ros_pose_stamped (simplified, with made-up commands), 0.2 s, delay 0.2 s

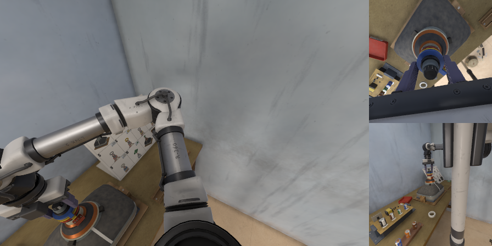R 301 404 274, 2 1 -100, 63 -77 1, 52. Base. Head 13 41. Camera 252 19 728, 73 17 -66, 23 -97 0
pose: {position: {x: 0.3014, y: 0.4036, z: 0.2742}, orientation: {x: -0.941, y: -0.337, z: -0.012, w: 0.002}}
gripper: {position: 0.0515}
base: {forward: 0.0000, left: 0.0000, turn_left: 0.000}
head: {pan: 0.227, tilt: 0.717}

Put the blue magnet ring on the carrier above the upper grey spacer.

pose: {position: {x: 0.3014, y: 0.4035, z: 0.2715}, orientation: {x: -0.941, y: -0.337, z: -0.013, w: 0.002}}
gripper: {position: 0.0626}
base: {forward: -0.0002, left: -0.0001, turn_left: 0.000}
head: {pan: 0.229, tilt: 0.717}
